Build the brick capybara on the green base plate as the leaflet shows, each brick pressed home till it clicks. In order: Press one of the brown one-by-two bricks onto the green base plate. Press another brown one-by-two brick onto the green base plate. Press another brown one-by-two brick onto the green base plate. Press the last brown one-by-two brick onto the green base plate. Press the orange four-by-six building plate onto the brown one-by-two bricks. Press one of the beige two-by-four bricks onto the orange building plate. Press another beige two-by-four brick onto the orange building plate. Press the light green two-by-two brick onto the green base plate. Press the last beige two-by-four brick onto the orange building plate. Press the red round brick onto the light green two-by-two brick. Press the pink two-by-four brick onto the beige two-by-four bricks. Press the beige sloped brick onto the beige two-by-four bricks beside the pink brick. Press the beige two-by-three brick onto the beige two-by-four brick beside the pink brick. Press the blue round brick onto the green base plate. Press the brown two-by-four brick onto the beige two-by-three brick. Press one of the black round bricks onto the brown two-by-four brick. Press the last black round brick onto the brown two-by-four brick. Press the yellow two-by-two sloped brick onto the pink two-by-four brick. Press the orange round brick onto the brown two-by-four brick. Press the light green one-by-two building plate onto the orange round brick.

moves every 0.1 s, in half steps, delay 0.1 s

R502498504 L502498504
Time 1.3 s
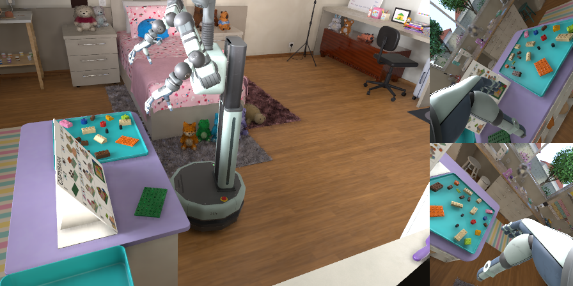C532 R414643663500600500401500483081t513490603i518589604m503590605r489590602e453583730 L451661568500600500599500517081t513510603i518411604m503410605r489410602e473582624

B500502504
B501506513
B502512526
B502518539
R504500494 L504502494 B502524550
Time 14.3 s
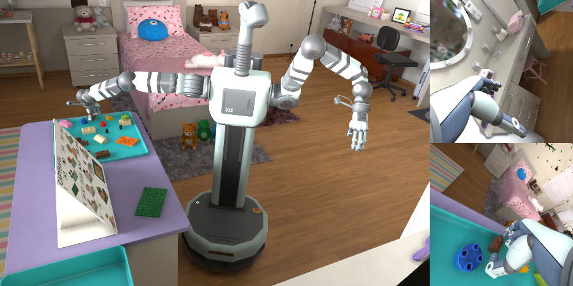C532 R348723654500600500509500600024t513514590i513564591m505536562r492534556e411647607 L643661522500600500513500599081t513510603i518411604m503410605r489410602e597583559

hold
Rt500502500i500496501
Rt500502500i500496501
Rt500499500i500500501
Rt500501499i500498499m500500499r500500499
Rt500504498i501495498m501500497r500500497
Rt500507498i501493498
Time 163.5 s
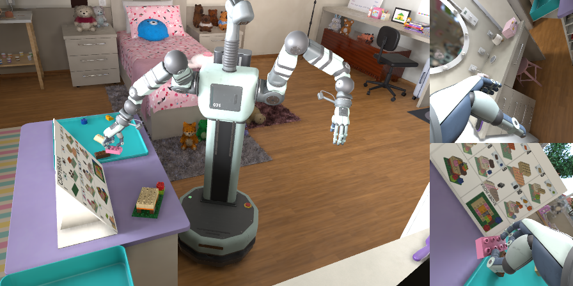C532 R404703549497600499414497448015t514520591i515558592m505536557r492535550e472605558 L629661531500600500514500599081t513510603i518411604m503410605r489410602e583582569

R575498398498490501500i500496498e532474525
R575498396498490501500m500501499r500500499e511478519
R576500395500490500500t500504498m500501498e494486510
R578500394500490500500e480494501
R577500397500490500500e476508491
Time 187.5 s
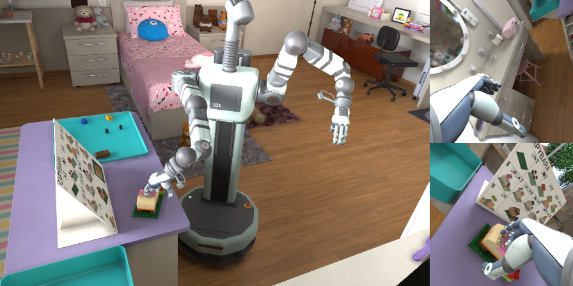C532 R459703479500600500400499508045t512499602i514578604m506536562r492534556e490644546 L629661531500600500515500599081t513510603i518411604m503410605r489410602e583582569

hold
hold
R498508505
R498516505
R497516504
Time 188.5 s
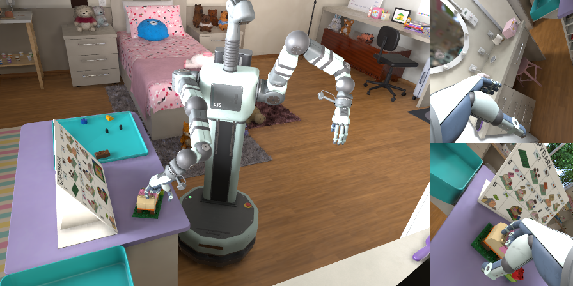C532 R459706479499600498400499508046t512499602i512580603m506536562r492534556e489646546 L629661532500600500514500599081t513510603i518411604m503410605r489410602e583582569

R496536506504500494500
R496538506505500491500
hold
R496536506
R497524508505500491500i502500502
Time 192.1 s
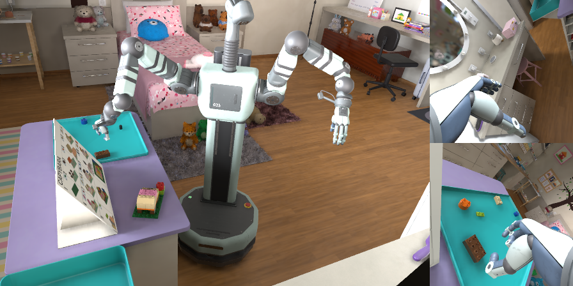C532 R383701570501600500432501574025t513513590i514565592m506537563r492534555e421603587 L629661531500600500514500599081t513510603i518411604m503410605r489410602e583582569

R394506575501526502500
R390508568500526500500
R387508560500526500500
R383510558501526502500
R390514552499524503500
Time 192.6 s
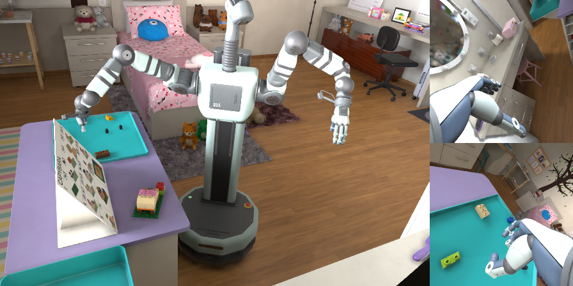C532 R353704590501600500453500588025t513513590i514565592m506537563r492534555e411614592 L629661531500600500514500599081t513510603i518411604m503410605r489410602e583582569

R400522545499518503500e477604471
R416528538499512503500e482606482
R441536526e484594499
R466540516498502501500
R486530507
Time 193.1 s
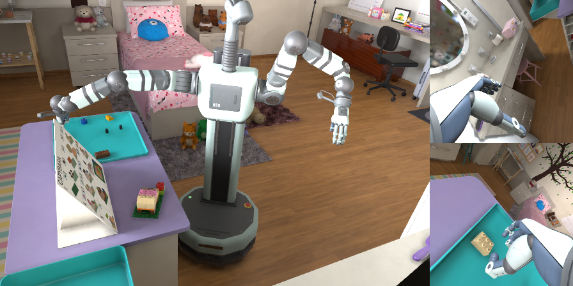C532 R328711602501600501467500594025t513513590i514565592m506537563r492534555e404642587 L628661531500600500514500599081t513510603i518411604m503410605r489410602e583582569

R497518504
R503508501
R503500501
hold
hold
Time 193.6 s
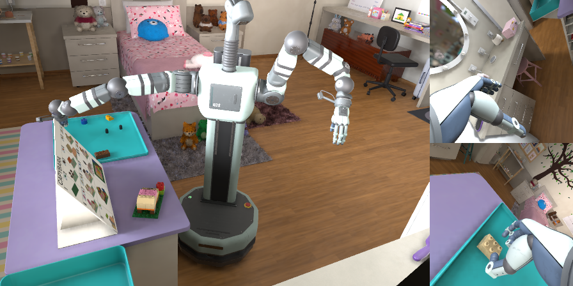C532 R326716603500600500467500595025t513513590i514565592m506537563r492534555e403648589 L628661531500600500514500599081t513510603i518411604m503410605r489410602e583582569

hold
hold
R504496500
R506496499
R504496500
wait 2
R499506503
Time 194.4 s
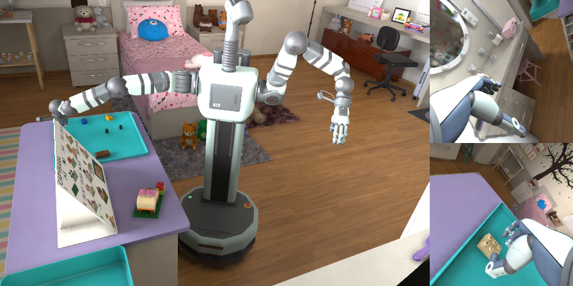C532 R326716603500600500467500595025t513513590i514565592m506537563r492534555e404647588 L628661531500600500514500599081t513510603i518411604m503410605r489410602e583582569

R498516505500502500500
R498526505
R498532505500502500500
R500524504
R501514502
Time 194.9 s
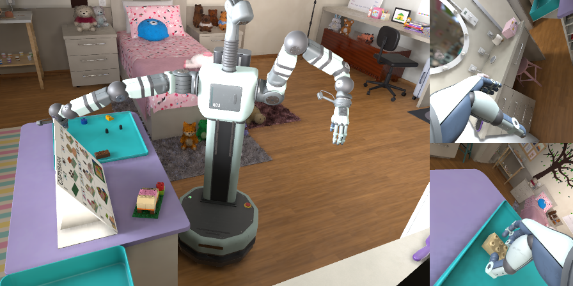C532 R325721604500600500469500595025t513513590i514565592m506537563r492534555e403654590 L628661531500600500514500599081t513510603i518411604m503411605r489410602e583582569

hold
R503500501
hold
R503498501
Rt500501500i500498500
Rt500504500i500495500
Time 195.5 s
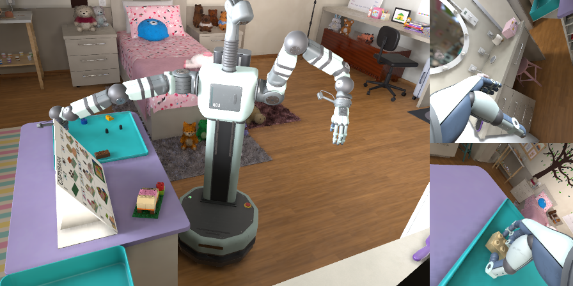C532 R325723604500600500469500595025t513513590i514565592m506537563r492534555e403656590 L628661531500600500514500599081t513510603i518411604m503410605r489410602e583582569

Rt501504500
Rt501504500i501495500
Ri501495500
Rt500501500i500497500
Ri500498499m500500499
Rt500504499i501495498m500500497r500500497
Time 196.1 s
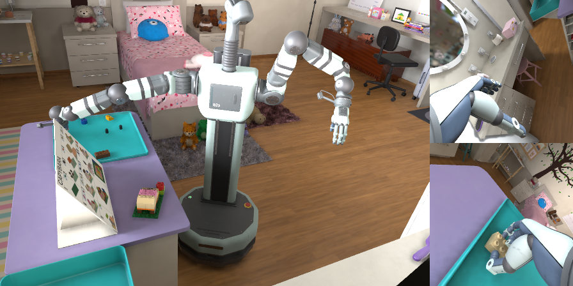C532 R325723604500600500469500595018t514517591i514559592m506537563r492534555e403656590 L628661531500600500514500599081t513510603i518411604m503410605r489410602e583582569

R503496501t500506498i501493497
R503484501t500506498m500500497
R503466501t501508498i502490497m500500497r500500498
R508440498501498502500r500500498
R517422494501496502500m500500497r500500498
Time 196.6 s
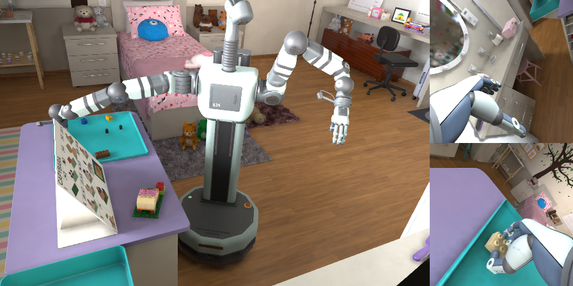C532 R325720603500600500469500595017t514518591i514558592m506537559r492534552e403653590 L628661531500600500514500599081t513510603i518411604m503410605r489410602e583582569

R541428483500494500500t500508497r500500498
R563444474500490500500
R579458467500484500500m500500498r500500498
R594474460500478500500
R607486451500474500500
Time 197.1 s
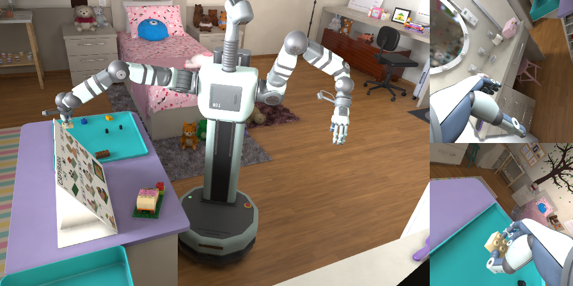C532 R337705597500600500460500592016t514519591i515558592m506537555r492534549e408625588 L628661531500600500514500599081t513510603i518411604m503410605r489410602e583582569

R616492445502472499500m500501498r500501499
R618494442502470499500
R617496440500470500500e533456495
R617496438499470498500e533466486
R614496432501470497500r500501499e539474470
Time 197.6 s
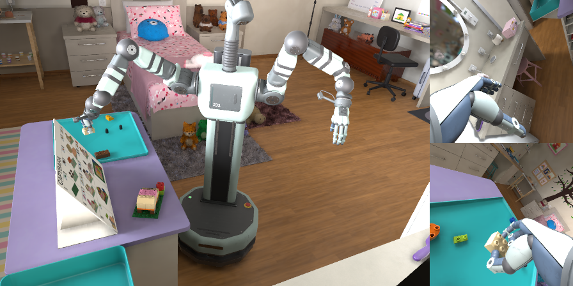C532 R368702581499600500437499577017t514519591i515558592m506538553r492535548e417605591 L629661531500600500514500599081t513510603i518411604m503410605r489410602e583582569

R611496430501472497500
R608498424501472497500
R604498420501470497500
R599498415499470498500
R596498412500470500500
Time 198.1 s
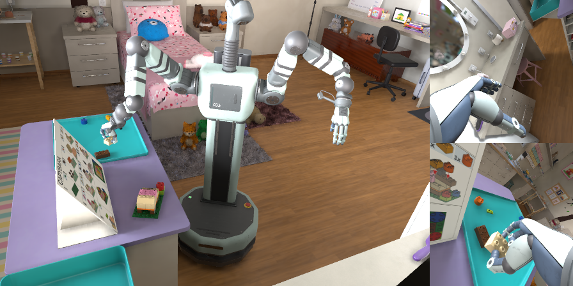C532 R398701560500600501417500556017t514519591i515558592m506538553r492536547e431599580 L629661531500600500514500599081t513510603i518411604m503410605r489410602e583582569

R592500410500470500500
R588500405499470498500
R583500401499470498500
R580500398499470498500
R579500396499470498500
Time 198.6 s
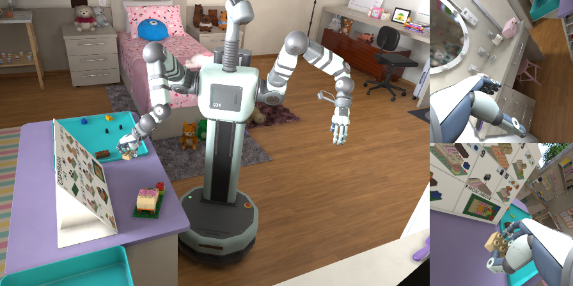C532 R423701533500600501405499530017t514519591i515558592m506538553r492536547e450601565 L629661531500600500514500599081t513510603i518411604m503410605r489410602e583582569

R574500400500474500500
R570502405500478500500
R562504415499482498500
R549506435499488498500e543544473
R535508452e531544476
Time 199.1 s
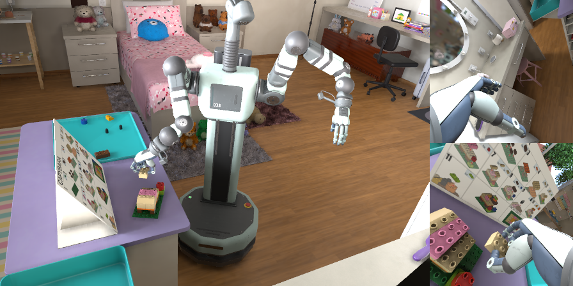C532 R443701505500600501400500507017t514519591i515558592m506538553r492536547e470610554 L629661531500600500514500599081t513510603i518411604m503410605r489410602e583582569

R520510473
R508510489
R501506497t501508498
hold
hold
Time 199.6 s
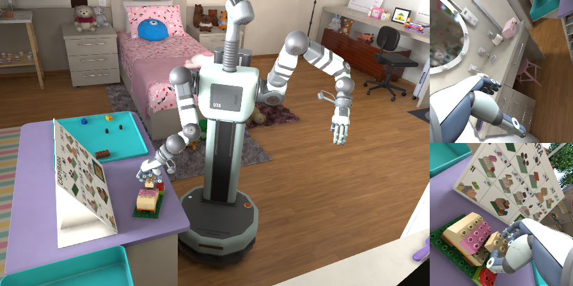C532 R449704498500600501400500505017t514519591i515558592m506538553r492536547e475618551 L629661531500600500514500599081t513510603i518411604m503410605r489410602e583582569

hold
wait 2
R495500503
R493500503
hold
hold
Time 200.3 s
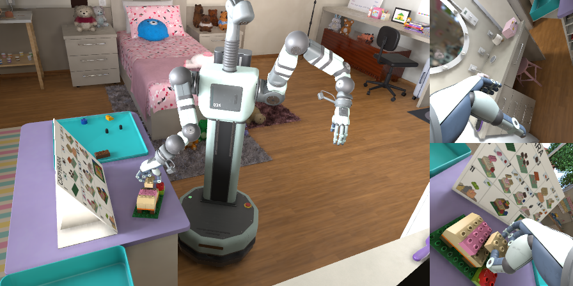C532 R448704498500600501400500505017t515519591i515558592m506538553r492536547e474618550 L629661531500600500514500599081t513510603i518411604m503410605r489410602e583582569

hold
R500508504
R501518506
R501524506502502499500
R500524504
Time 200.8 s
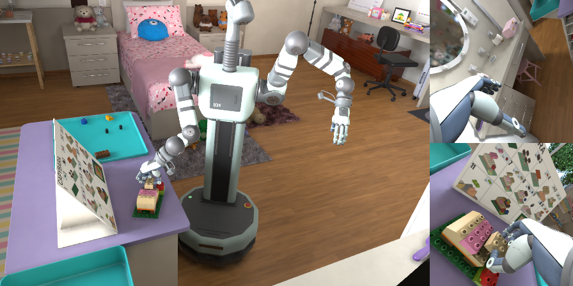C532 R448707498500600501400500505017t515519591i515558592m506538553r492536547e474619550 L629661531500600500514500599081t513510603i518411604m503410605r489410602e583582569

R498516501
R497508499
R498504501
hold
R498500501
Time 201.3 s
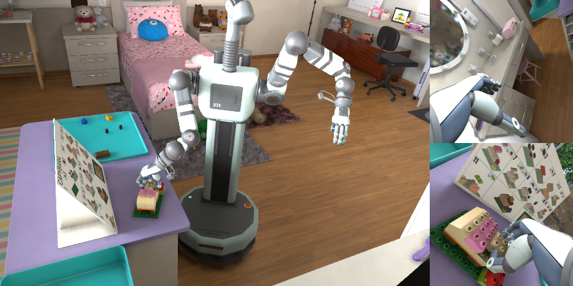C532 R448710498500600502400500506017t515519591i515558592m506538553r492536547e474622549 L629661531500600500514500599081t513510603i518411604m503410605r489410602e583582569

R498502501
R499502503
hold
hold
R499498503t501512495i501487494
R499496503t502513495
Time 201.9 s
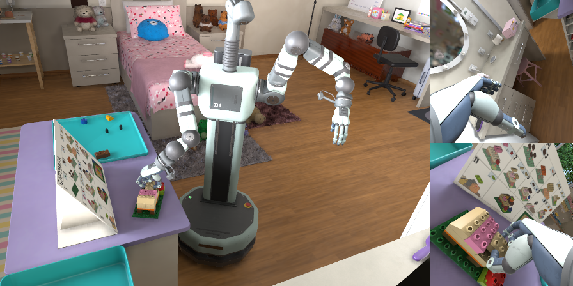C532 R448710498500600502400500506017t515519591i515558592m506538553r492536547e474622549 L629661531500600500514500599081t513510603i518411604m503410605r489410602e583582569

R497496504i502486493
R497498504502500499500
R497502504
R498506501t500513495
R498510501
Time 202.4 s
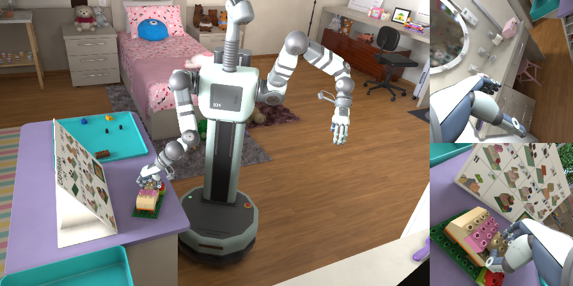C532 R448710498501600503400500506017t516519591i514558592m506538553r492536547e474622549 L629661531500600500514500599081t513510603i518411604m503410605r489410602e583582569

R498516501
R498520501
R498522501
R498520501
R499518503
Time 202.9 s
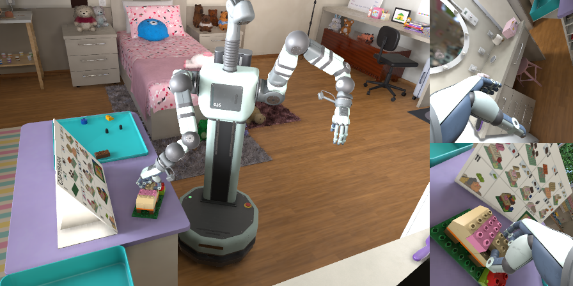C532 R448712497500600502400500506017t515519591i514558591m506538553r492536547e474624548 L629661531500600500514500599081t513510603i518411604m503410605r489410602e583582569

R499516503
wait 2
R499508503t500507498i501493498
R499502503t500501500i500499500
R499500503t500499500i500501500
R499498503
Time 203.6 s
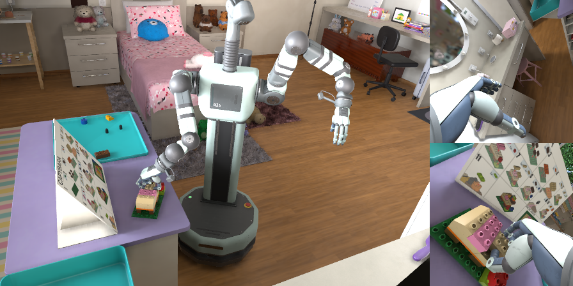C532 R448712497501600503400500506017t515519591i514559591m506538553r492536547e474624548 L629661531500600500514500599081t513510603i518411604m503410605r489410602e583582569

R499496503t500498500i500501500
R499492503t500498500i500501500
R499480503t499494500i499505500
R496470506t499496500i499505500m500499504r500499504
R484460523t499498500m500500505
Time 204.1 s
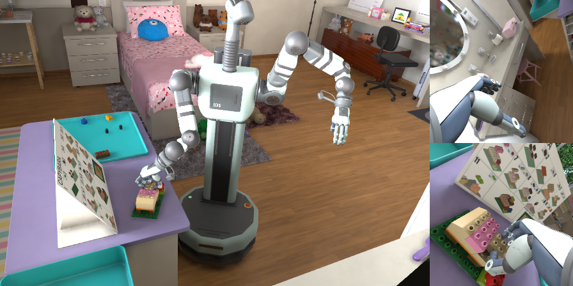C532 R448709497501600503400500506024t515514591i514563591m506538553r492536547e475623548 L629661531500600500514500599081t513510603i518411604m503410605r489410602e583582569

R467456542m500500505r500499504
R444468569t499501500m500500505r500499504
R428484592r500499504
R420496602498498501500m500499503r500499503
R417500606m500499502r500500502
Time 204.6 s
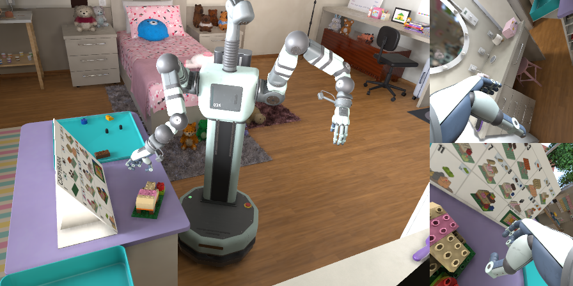C532 R435702514501600502400501506025t513513591i513565591m506537560r492534554e462608557 L629661531500600500514500599081t513510603i518411604m503410605r489410602e583582569

R419502605500498500500
R419502605
R418502608
R417500606500498500500
R417500606
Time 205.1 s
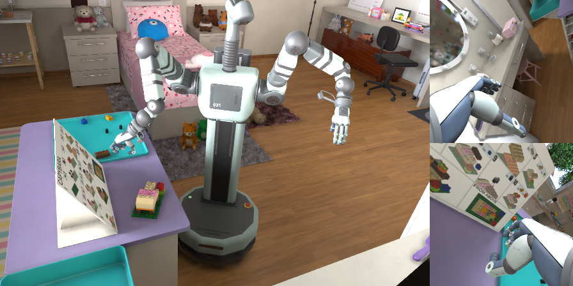C532 R413703544501600501400501504025t513514591i513565591m506536562r492534555e440598573 L629661531500600500514500599081t513510603i518411604m503410605r489410602e583582569

R420502607
R420500607501498502500
R420500607
R420504607e474492590
R422504606500500500500e506478559
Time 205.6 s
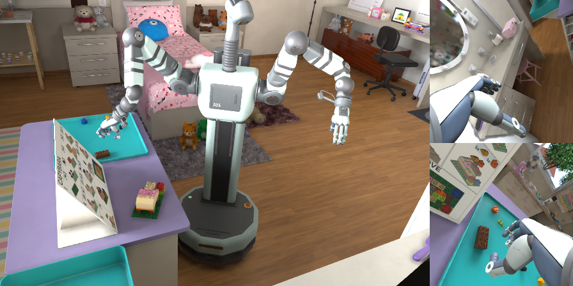C532 R391704573501600501400501502025t513514591i513565591m506536562r492534555e422596600 L629661531500600500514500599081t513510603i518411604m503410605r489410602e583582569

R420500607e516476534
R420500607499498503500e512484516
R420500607e503498501
R420500607e490512489
R420502607500498500500e474528482
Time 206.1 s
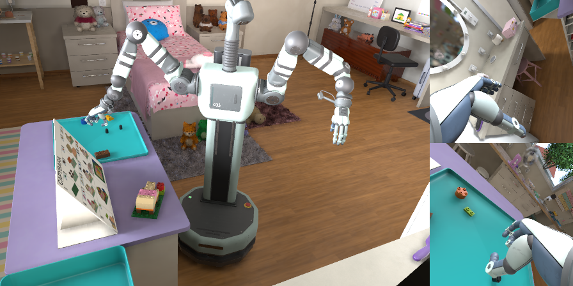C532 R369705602500600500400500500025t513514591i513565591m506536562r492534555e423592609 L629661531500600500514500599081t513510603i518411604m503410605r489410602e583582569

R420502607e459544480
R421502604498498501500e450558484
R422504601e444574494
R428512596e444578513
R438520585498498501500e449576529
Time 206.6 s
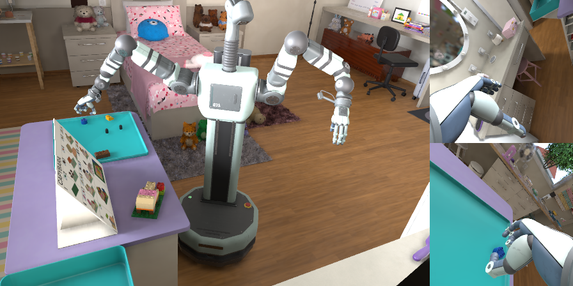C532 R347706631500600501400500499025t513514591i513565591m506536562r492534555e412606605 L628661531500600500514500599081t513510603i518411604m503410605r489410602e583582569

R454532562e461566534
R472538540
R487532519
R496522506
hold
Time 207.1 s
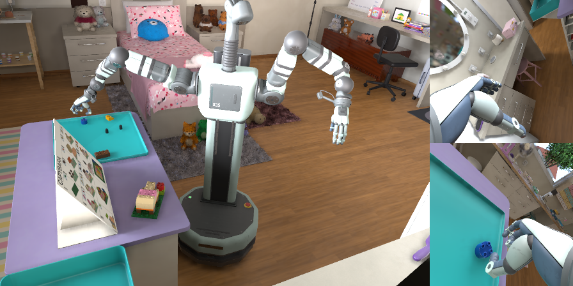C532 R337715643500600500400500498025t513514591i513565591m506536562r492534555e402622613 L628661531500600500514500599081t513510603i518411604m503410605r489410602e583583569

R503500501
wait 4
R503498501
R504498500
hold
hold
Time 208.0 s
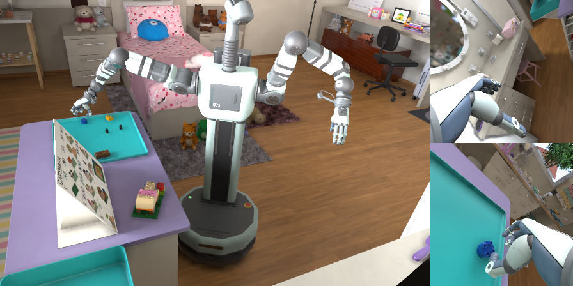C532 R338716643500600500400500498025t513514591i513565591m506536562r492534555e402623614 L628661531500600500514500599081t513510603i518411604m503410605r489410602e583583569

R507506501
R510516502
R510528502500502500500
R507534501
R504528503
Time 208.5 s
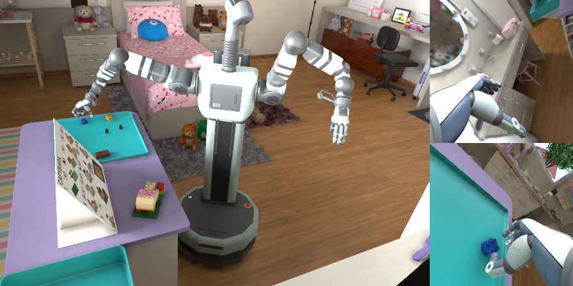C532 R339720643500600500400500498025t513514591i513565591m506536562r492534555e401624614 L628661531500600500514500599081t513510603i518411604m503410605r489410602e583583569

R503516501
R503506501
R503500501
hold
hold
Rt500503500i500497500
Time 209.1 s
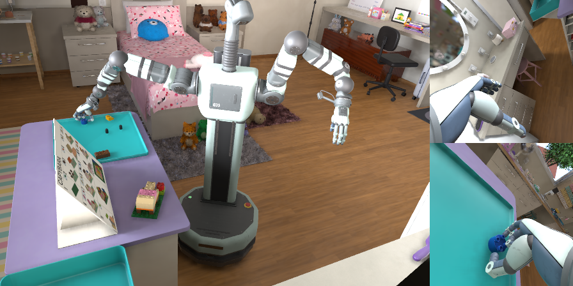C532 R339724643500600500400500498025t513514591i513565591m506536562r492534555e401627615 L628661531500600500514500599081t513510603i518411604m503410605r489410602e583583569

Rt501504500i501495500
hold
Rt501503500i501495500
Rt500502500i500495500
Rt500499500i500499500
Rt499500499i500498499
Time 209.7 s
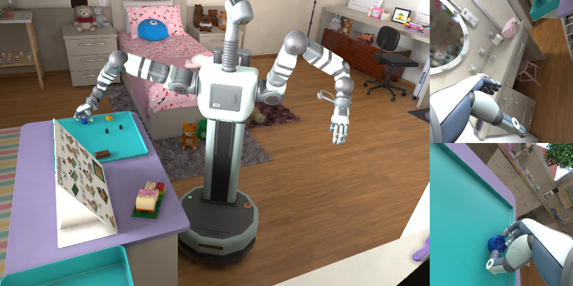C532 R339724643500600500400500498018t514518591i514559592m506536562r492534555e401627615 L628661531500600500514500599081t513510603i518411604m503410605r489410602e583583569

Rt500504499i501495498m500500498r500500497
Rt500507498i501493497m500500497
hold
R501492502t501509498i501492498m500500497r500500498
R501480502t501508498r500500498
